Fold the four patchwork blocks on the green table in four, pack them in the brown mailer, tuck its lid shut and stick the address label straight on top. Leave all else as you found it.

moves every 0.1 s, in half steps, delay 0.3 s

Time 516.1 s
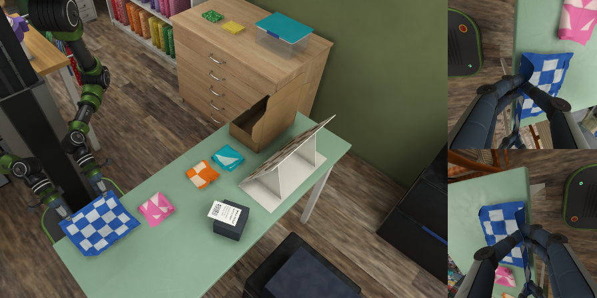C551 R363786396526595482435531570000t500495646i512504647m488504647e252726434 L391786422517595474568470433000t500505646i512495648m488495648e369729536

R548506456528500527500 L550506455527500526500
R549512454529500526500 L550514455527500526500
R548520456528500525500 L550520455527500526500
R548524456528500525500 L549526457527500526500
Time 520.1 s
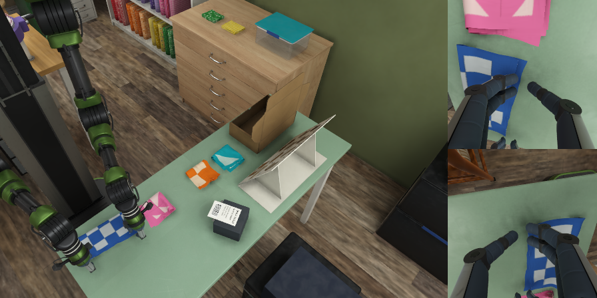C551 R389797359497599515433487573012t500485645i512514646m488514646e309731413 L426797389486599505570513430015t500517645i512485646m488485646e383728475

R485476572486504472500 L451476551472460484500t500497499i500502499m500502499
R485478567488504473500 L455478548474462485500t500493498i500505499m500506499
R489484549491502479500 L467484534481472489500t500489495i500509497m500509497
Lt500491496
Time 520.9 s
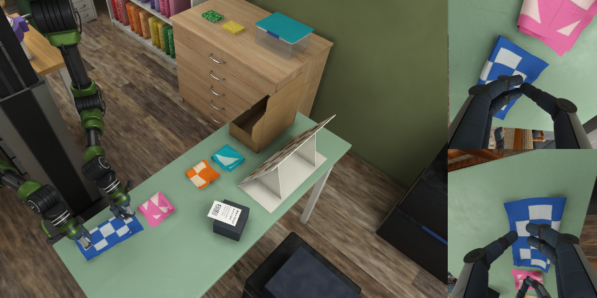C551 R386790375522598501436514575012t500485645i512514646m488514646e287734429 L415790400504598479589487457000t500505641i512493643m488493644e370734501

hold
Lt500501500
hold
R499504502501500498500 L500502500
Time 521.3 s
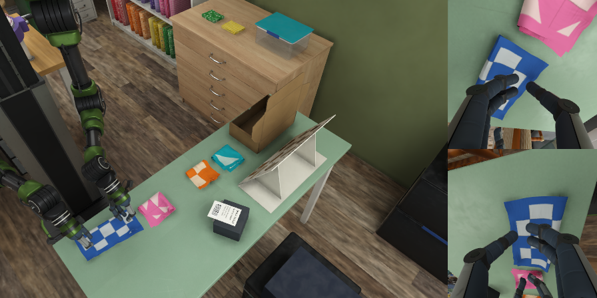C551 R387790375522597501436514575012t500485645i512514646m488514646e287734429 L416790400505598479590487458011t500514645i512486647m488486647e370734501

R505520507506496494500 L506516494495492502500
R510540515509490489500 L509536489488486505500
R507558516 L507556492488486505500
R499566513506494494500 L501566498491490504500
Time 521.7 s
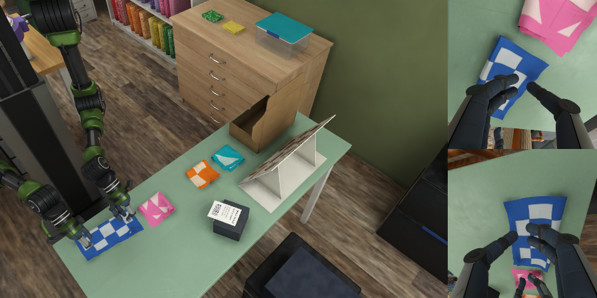C551 R387790375523597502436514575012t500485645i512514646m488514646e287734429 L416790400505598479590487458012t500515645i512486647m488486647e370734501

R497550510 L498552503
L497532505
R498510503 L498512503
hold
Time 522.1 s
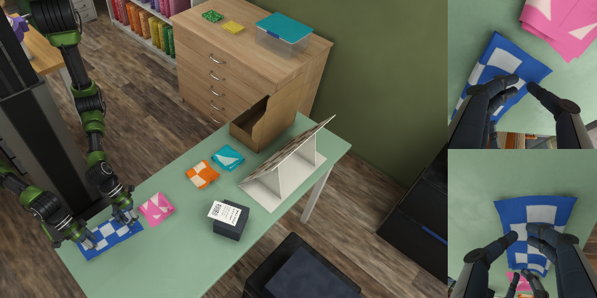C551 R388799377527596507433513573012t500485645i512514646m488514646e287734429 L417798399504596474593487465012t500515645i512486647m488486647e370734500

Ri500501501
hold
R499504502
L500504500
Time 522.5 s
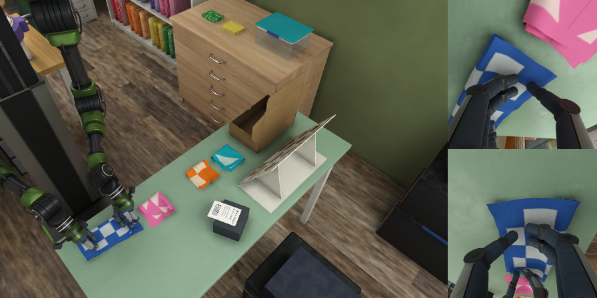C551 R388801378527596507433513573012t500485645i512513646m488514646e287734429 L416801399504596473593487466012t500515645i512486646m488486647e370734500

R499506502i500503502
hold
R500504500
Ri500504502 L499502502
R496504503 L498502499i500498501
R490504506499504497500i500504502 L499502497500502500500
R482504511499506497500i500504502 L499502493500506500500
R477502517501510498500i500505502 L497502489500510500500i500497502
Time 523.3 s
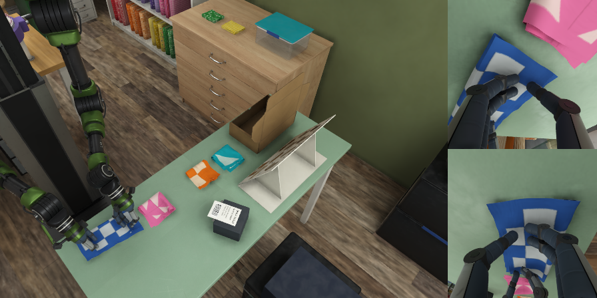C551 R388801378527596507433513573012t500485645i512513646m488514646e287734429 L416801399504596473593487466012t500515645i512487646m488486647e370734500

R474502522501512498500i500507503 L496502486498512499500
R472504526501514498500i500508503 L495502484498512499500
R471504527501514498500i500508503 L495502484498514499500i500496502
R474504529501514498500i500509503 L495502484500514500500
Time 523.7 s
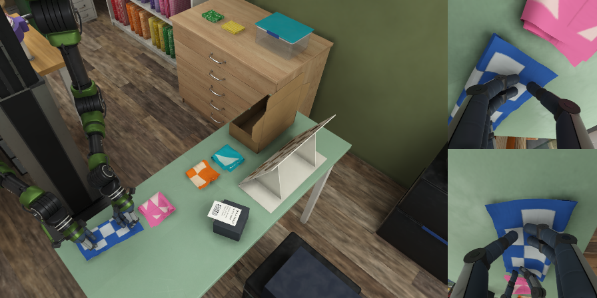C551 R386801379528596506435514575011t500485645i512511646m488514646e285734430 L416801398503596474592487464011t500515645i512487646m488486647e370734499

R476504530502514497500 L495502484500514500500
R478504531502514497500i500510503 L496502482500512500500i500495502
R480504532502514497500 L496502482500512500500
R484504532501514498500i500511504 L496502482500514500500
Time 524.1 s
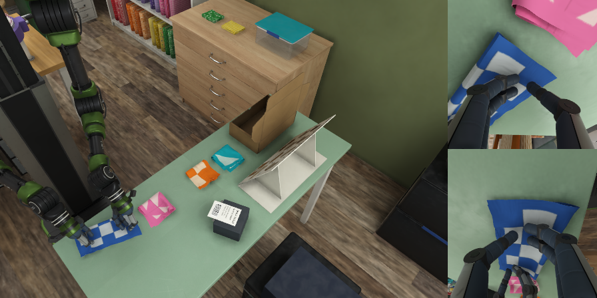C551 R382801382529596504441514579011t500485645i512511646m488514646e280734432 L416801395502596473589487457011t500515645i512487646m488486647e371734498

R486504533501516498500i500511504 L495504484500514500500
R490504534503516499500 L495504484498514499500
R492506535503516499500i500512504 L495504484498514499500
R495506534502514497500 L495502484498514499500
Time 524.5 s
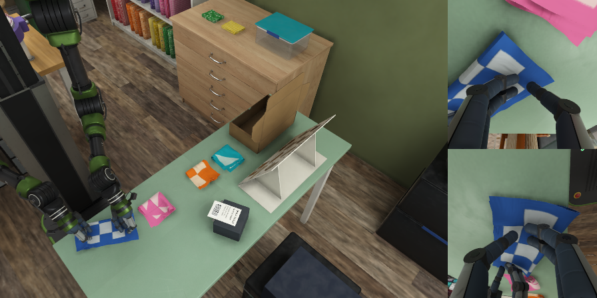C551 R380801387531595503447515584012t500485645i512512646m488514646e275733434 L415801392500596473586487451012t500515645i512486646m488486647e372734496

R498504533502514497500 L495502484499514502500i500495502
R499504534502514497500i500513504 L496502482499514502500
R502504533501514498500 L496504482499512502500
R505504532501514498500 L495504484500512500500
